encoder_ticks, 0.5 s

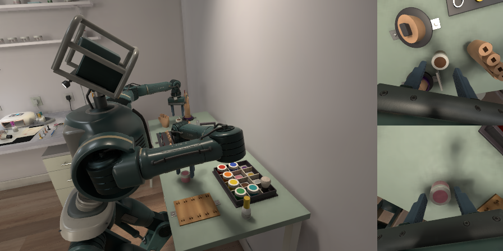R joints 96 9 -103 117 -90 76 59, 289 27 37, 0 0 -100, 75 -66 0, 56. L joints 98 83 -100 67 -88 88 48, 392 634 77, 0 0 -100, -89 45 0, 56. Torso joints 292. Base. Camera 154 -710 596, 20 89 -41, 96 -25 -7
3140,2150,876,3380,1023,2916,2715,56,3160,2991,914,2813,1046,3054,2589,56,292,0,0,2048

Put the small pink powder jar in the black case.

3140,2150,874,3379,1022,2915,2715,37,3160,2990,914,2812,1046,3055,2588,56,292,0,0,2048
